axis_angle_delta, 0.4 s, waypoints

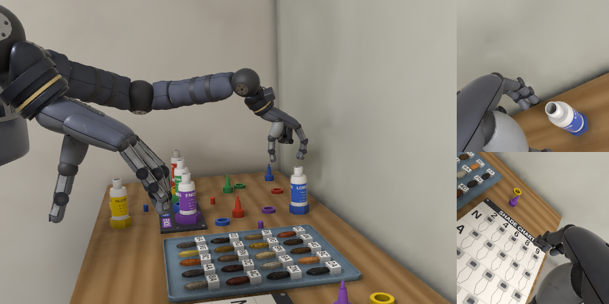R 406 -315 238, 0 0 -100, 96 30 0, 96, tips 15 -12 123, 21 106 124, 4 106 125, -13 107 122, -28 104 102. L 670 392 153, -1 -1 -100, -93 -38 1, 62, tips 15 -8 125, 24 -85 125, 6 -85 126, -10 -40 66, -21 -39 60. Base. Camera 573 -849 395, -5 98 -18, 100 4 -5

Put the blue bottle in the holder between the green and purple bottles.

right position: 0.0 0.0 0.0; rotation: 0.83 0.51 0.24 0.1
left position: 2.9 -0.9 -0.3; rotation: 0.48 -0.86 0.16 0.6; gripper: 6.2; thumb: 0.0 0.0 0.0; index: 0.0 0.0 0.0; middle: 0.0 -0.1 0.0; ring: 0.0 0.0 0.0; little: 0.0 0.0 0.0
base: 0.0 0.0 0.0
